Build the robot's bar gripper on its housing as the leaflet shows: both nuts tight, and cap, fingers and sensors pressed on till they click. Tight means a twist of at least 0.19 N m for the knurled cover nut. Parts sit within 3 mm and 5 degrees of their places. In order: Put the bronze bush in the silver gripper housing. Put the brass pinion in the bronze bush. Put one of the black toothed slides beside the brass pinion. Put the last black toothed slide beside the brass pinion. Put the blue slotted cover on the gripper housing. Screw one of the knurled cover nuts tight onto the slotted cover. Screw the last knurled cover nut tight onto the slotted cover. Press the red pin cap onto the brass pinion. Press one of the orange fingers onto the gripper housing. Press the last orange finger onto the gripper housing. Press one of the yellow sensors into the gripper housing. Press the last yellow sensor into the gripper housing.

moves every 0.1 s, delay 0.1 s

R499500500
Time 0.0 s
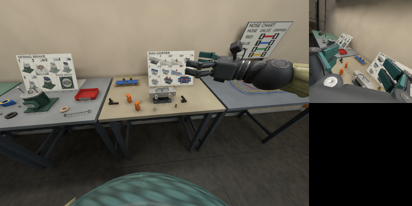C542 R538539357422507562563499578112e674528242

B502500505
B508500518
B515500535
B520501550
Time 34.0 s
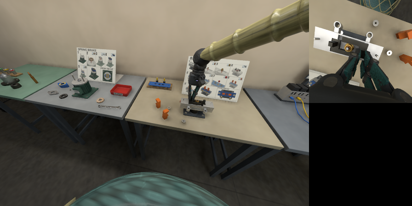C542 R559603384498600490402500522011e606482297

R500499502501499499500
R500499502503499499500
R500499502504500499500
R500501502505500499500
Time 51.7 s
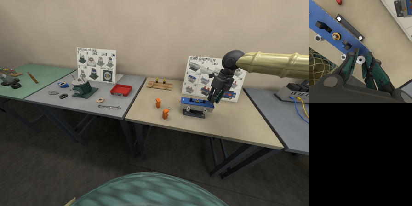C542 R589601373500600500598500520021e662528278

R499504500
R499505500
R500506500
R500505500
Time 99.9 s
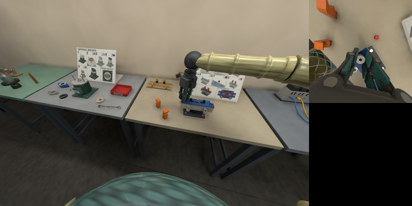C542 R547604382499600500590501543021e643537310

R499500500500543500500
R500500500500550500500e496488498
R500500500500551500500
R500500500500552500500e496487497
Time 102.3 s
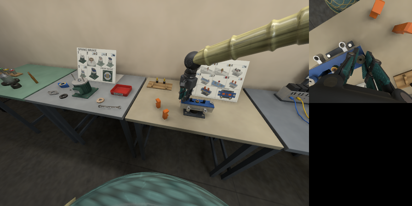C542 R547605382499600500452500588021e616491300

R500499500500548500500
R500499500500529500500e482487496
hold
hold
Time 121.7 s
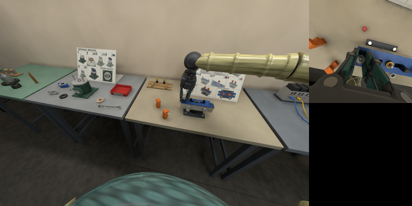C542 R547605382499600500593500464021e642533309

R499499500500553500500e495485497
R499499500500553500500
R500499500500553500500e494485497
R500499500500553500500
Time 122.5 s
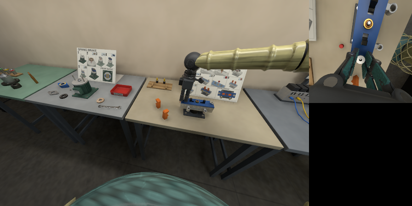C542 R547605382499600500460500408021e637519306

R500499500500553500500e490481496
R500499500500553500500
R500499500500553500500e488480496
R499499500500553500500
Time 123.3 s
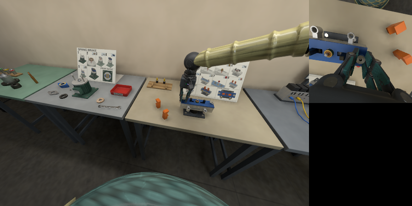C542 R547605382500600500410500543021e625501302

R500499499500553500500e477476494
R499499500500554500500
R499499500500554500500e472475494
R499498500500542500500
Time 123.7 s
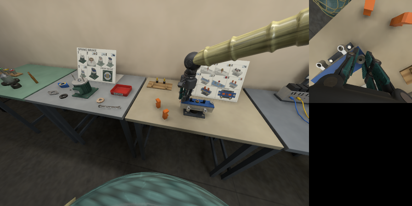C542 R547605382500600500467500595021e615491300

R500498500500521500500
hold
hold
R500498500500502500510
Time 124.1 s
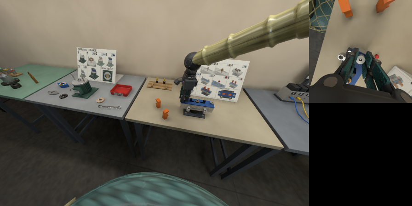C542 R547606382500600500503500600021e610486298

R499498500500502500509
hold
R500498500
R500498499
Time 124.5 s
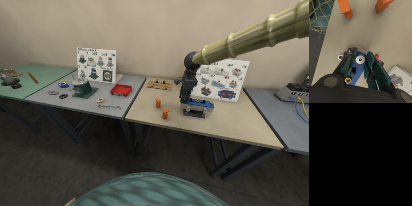C542 R547605382500600500504500600030e609486298

R500489500500500500500
R500478501500496500497e505497492
R501473503500483499500e511503494
R502475506500469498500e515509499
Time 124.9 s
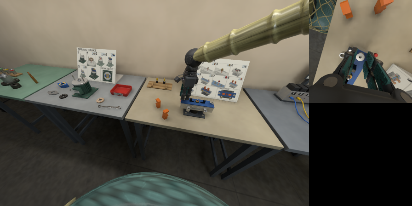C542 R547600382500600500503500600027e610484296

R503482509499462498500e515513505
R503488509499460497500e514516508
R503493509499460497500e513517509
R502495509498460498500e511517510
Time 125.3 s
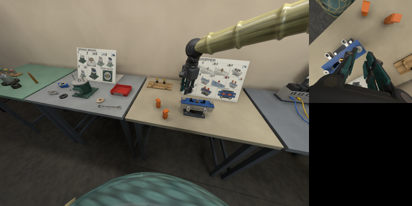C542 R548591386503600500452501588027e617489297

R503496509498459498500e510517511
R503498509498459497500e509517510
R503499509498460497500e507517511
R502499509497460497500e506516510
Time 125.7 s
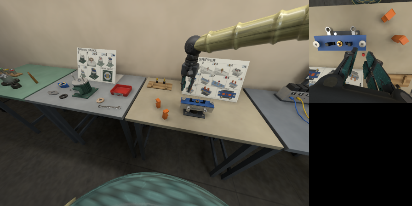C542 R550590390506600500410505544027e621497301

R502500509497460498500e506516510
R503501509496459498500e505516510
R503502508496459497500e504515510
R502504508496460497500e503515510
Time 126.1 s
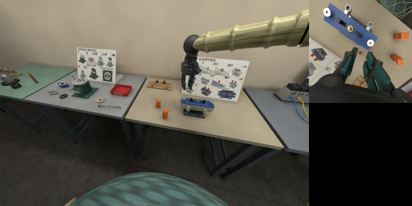C542 R551589394509600500402509484027e624504306

R502506509496460497500e503515510
R503509509495460498500e503516511
R503513509495460498500e503517511
R502517509495460497500e502519512
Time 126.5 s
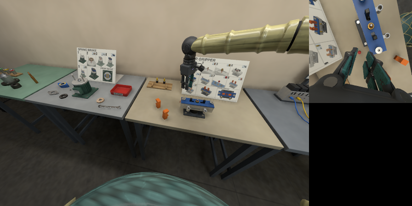C542 R552592397513599500429509430027e626511310

R502525509494460497500e501522513
R502533509494462498500e501523514
R502539507496470498500e502523513
R502540504497480499500e501521511
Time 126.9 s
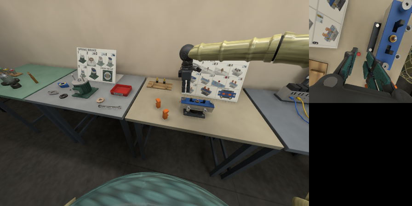C542 R553603401516599500481503402027e626520316

R501535501498489499500e501518509
R500526501500495499500e501513506
R499517500
R500510500
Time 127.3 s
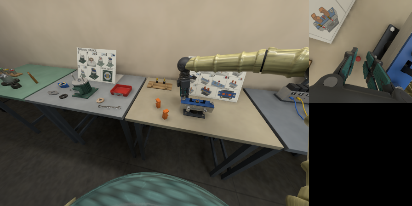C542 R554618403517598500502500400027e626528320

hold
hold
hold
R500506500
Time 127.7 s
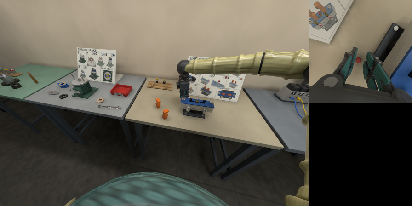C542 R554621403518598501502500400027e626529321

R501513500
R501515501
R501511501
R500507500
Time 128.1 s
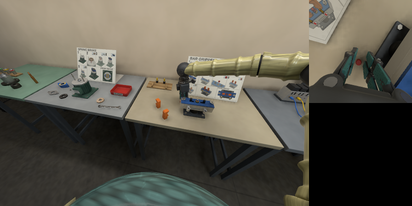C542 R554625403518598500502500400027e626531322

R499505499
hold
R500501500
R500500500500500500473e502504500
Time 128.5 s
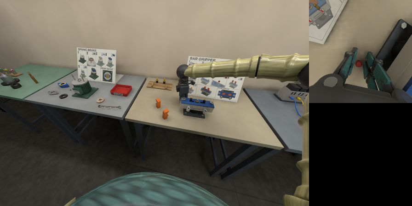C542 R554628403518598501502500400027e626532322

hold
hold
hold
hold
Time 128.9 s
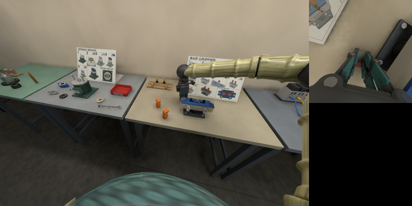C542 R554627403518598501502500400017e626532322

hold
R500488500
R500475500500499500500
R500461498499497501500e504485490
R501453496499494501500e506483487
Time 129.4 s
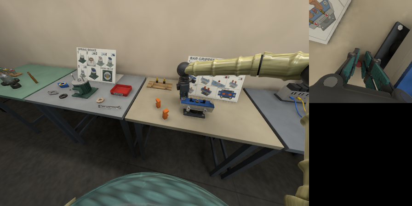C542 R554622403517598501503500400017e626529321

R505449493499487501500e510481482
R506448489499479502500e515483478
R509457484499470502500e522491476
R512470481499464502500e527499475
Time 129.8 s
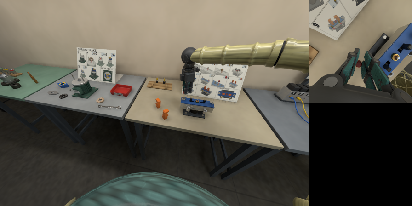C542 R556601400515599503522500402017e631522313

R514484480499461501500e529506475
R513493479500460501500e529510476
R512499479500461500500e528513477
R512501481501462500500e527515478
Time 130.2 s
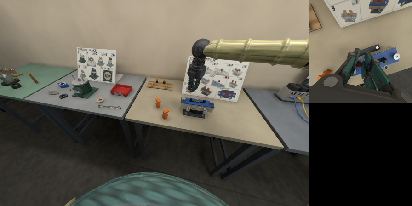C542 R562592391509599510572501430017e643524302

R511504483501466500500e523514480
R509506485502470499500e520513482
R506509488502477499500e516513486
R504511491501483499500e511511491
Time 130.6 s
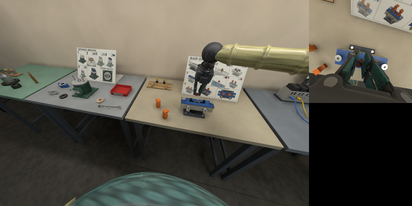C542 R567593384503599516597501475017e654530293

R503510495500491499500
R501508499
R499504500
R499501500500500500500
